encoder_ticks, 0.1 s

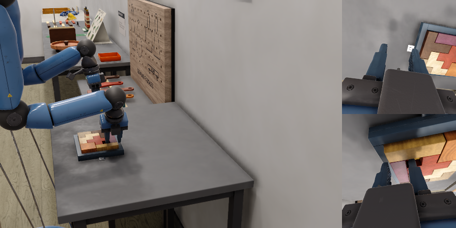R joints -7 -7 105 28 -93 100, 390 -72 44, 0 47 -88, -100 1 0, 35. L joints -17 -10 128 0 -110 17, 368 126 129, 13 -4 -99, 0 -100 4, 42. Torso joints 736. Base. Camera 192 -1385 653, 29 89 -36, 95 -31 0
1967,1968,3239,2365,986,3188,35,1853,1932,3499,2049,802,2243,42,736,0,0,2048

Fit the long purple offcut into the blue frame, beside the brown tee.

1967,1968,3239,2366,988,3187,42,1853,1932,3499,2049,801,2243,42,736,0,0,2048
